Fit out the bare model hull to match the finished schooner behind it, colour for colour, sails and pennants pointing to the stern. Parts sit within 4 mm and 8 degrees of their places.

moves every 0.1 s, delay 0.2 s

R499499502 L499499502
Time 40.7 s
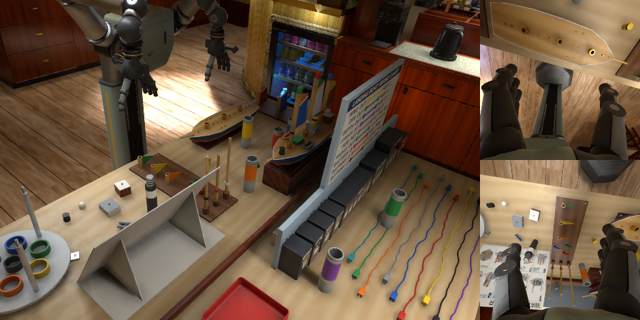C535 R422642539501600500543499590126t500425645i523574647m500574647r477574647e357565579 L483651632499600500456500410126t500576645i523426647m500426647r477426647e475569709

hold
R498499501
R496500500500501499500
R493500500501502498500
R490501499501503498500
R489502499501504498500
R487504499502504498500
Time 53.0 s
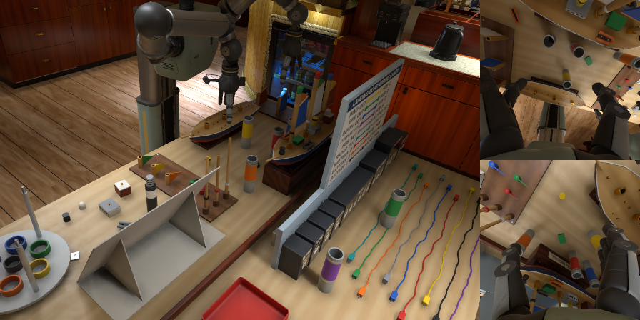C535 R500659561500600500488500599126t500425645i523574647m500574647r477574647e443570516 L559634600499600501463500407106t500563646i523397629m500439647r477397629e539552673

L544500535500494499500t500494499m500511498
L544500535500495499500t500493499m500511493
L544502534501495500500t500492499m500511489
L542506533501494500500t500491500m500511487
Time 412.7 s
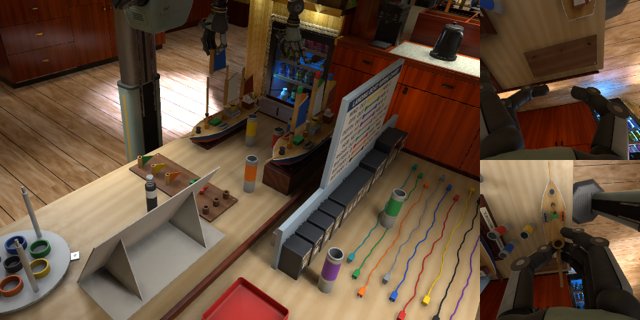C535 R482621612492600506420491559000t500488644i523510647m500505646r477504647e426526568 L567644678500600499444500583032t500526629i523397629m500476631r477397629e531546740

R495501496
R497501499
R498503500
R498504501
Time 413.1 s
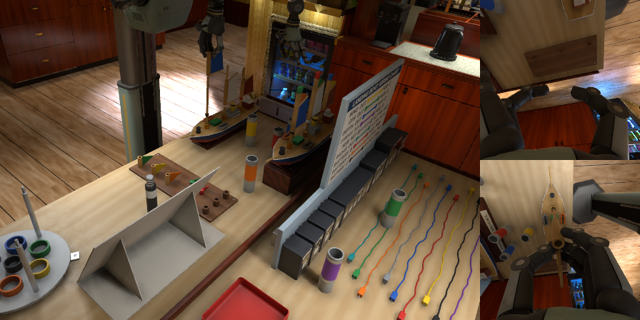C535 R480622609493600507420491559000t500488644i523510647m500505646r477504647e423527565 L566644678500600499444500583032t500526629i523397629m500476631r477397629e531546740

R498504501
R499504500
R499504500
R499503500
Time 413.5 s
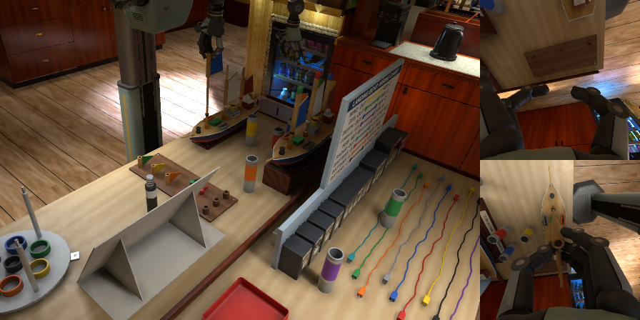C535 R479623609493600506420491559000t500488644i523510647m500505646r477504647e423528565 L567644678500600499444500583032t500526629i523397629m500476631r477397629e531546740

hold
hold
hold
R498511501
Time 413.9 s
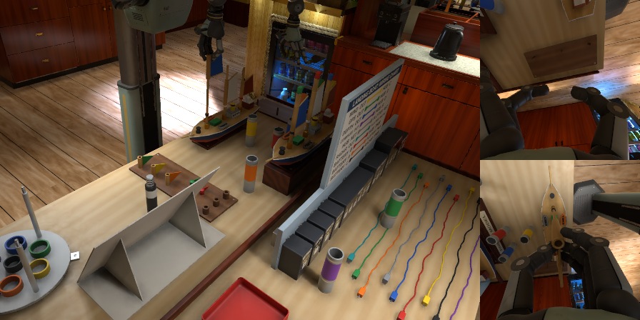C535 R480625608493600507420491559000t500488644i523510647m500505646r477504647e424529565 L567644678500600499444500583032t500526629i523397629m500476631r477397629e531546740

R498525501
R499536500499500500500e516516498
R500541500e518518499
R500544501e520523499
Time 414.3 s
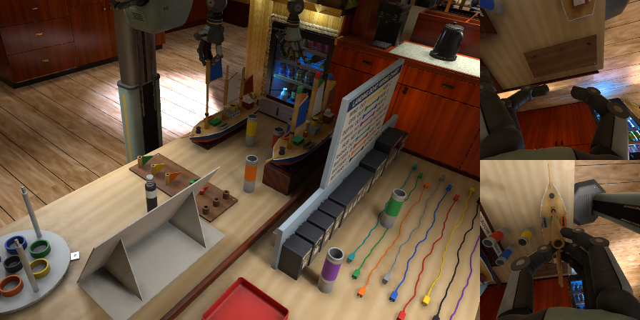C535 R479632609493600506420491559000t500488644i523510647m500505646r477504647e426532564 L566644678500600499444500583032t500526629i523397629m500476631r477397629e531546740

R499544501499501500500
R499543501
R499540501
R499532501
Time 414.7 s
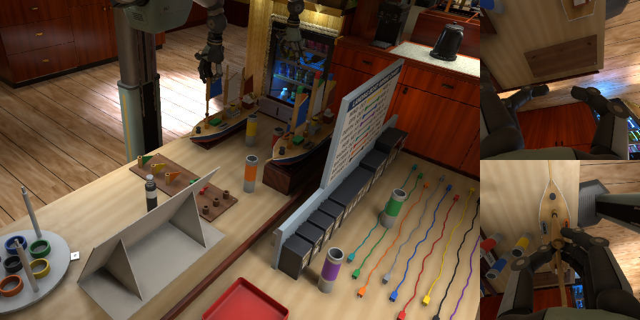C535 R480652609492600505420491560000t500488644i523510647m500505646r477504647e434541563 L567644678500600499444500583032t500526629i523397629m500476631r477397629e531546740

R499522500
R498511500
R498503501500500500500
hold
